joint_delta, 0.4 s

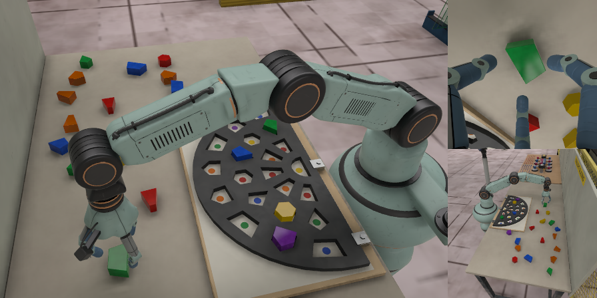R joints -11 53 45 -1 76 71, 660 124 60, 0 0 -100, 49 -87 0, 69, tips 0 -43 147, 36 21 147, -36 21 147. Torso joints 308. Base. Camera 576 585 742, -19 -70 -69, -97 24 2

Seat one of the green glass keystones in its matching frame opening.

R501517477503510768504t500499500i502501500m498501500 B500500500
